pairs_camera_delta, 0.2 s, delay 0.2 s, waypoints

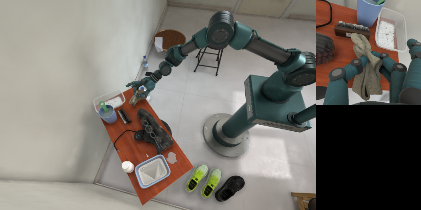R -136 -70 937, -72 61 32, -60 -79 17, 2, tips 0 -9 141, 35 77 145, 12 10 144, -12 11 145, -35 78 145. Camera 885, -1 -50 -87

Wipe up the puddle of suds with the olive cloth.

position x=+12 y=-12 z=-58 rotation rx=+2.6 ry=-2.8 rz=-1.3 grip=-2 thumb thumb_x=+0 thumb_y=+17 thumb_z=-9 index index_x=+0 index_y=+1 index_z=+0 middle middle_x=+0 middle_y=-13 middle_z=-6 ring ring_x=+0 ring_y=-15 ring_z=-6 little little_x=+0 little_y=+0 little_z=+0
